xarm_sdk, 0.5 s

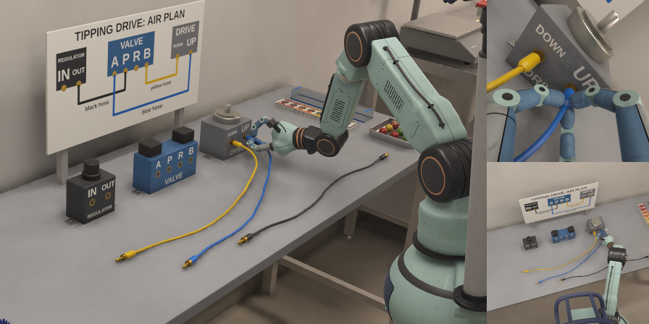R 501 -466 901, 91 -30 -29, -22 -94 27, 8, tips 0 -13 133, 9 6 132, -11 6 133. Base. Camera 75 1590 1769, 19 -89 -41, -96 -25 9
arm.set_servo_cartesian([501.2, -465.8, 901.3, 136.9, -67.0, 27.4])
arm.set_gripper_position(49)
arm.move_thumb(0.0, -13.0, 133.2)
arm.move_index(9.1, 5.6, 131.9)
arm.move_middle(-11.2, 5.8, 132.6)
base.move(0.0, 0.0, 0.0)

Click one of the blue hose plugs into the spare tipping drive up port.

arm.set_servo_cartesian([499.3, -464.9, 902.3, 136.4, -67.0, 27.9])
arm.set_gripper_position(62)
arm.move_thumb(0.0, 7.9, 117.0)
arm.move_index(-14.5, -8.2, 107.8)
arm.move_middle(13.3, -7.9, 108.0)
base.move(0.1, 0.0, 0.0)
